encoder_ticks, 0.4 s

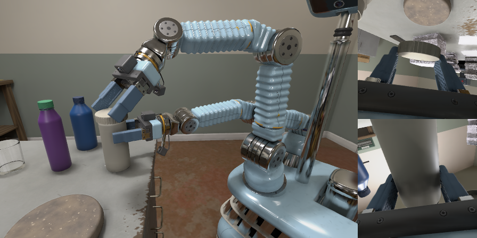R joints -74 86 3 27 -19 -4 12, 276 643 111, 21 98 0, -98 21 0, 69. L joints 86 -22 20 96 -36 47 49, 170 684 208, -12 76 -64, -99 -16 -1, 63. Torso joints 209. Camera -192 785 312, 74 -58 -34, -62 -79 0
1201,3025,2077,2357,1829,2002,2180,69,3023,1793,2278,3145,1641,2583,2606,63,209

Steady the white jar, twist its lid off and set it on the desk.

1201,3025,2078,2357,1829,2005,2180,61,2835,1776,2003,3345,1734,2297,2332,54,209
